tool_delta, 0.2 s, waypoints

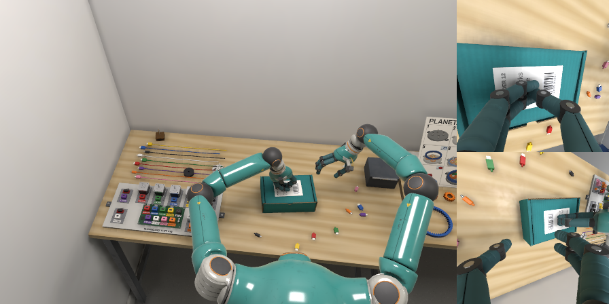R 351 1232 942, -45 89 -3, -89 -45 0, 69, tips 0 -44 145, 12 43 147, -12 43 146. L 197 1321 937, 32 94 9, 95 -32 -2, 0, tips 0 1 142, 12 2 144, -12 2 144. Base. Camera 1406, -3 76 65, 100 3 0

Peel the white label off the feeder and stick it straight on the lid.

R500498497501500500501t500499500i500501500m500501500 L499498507500500500500t500477485i500518489m500517490 B500500500
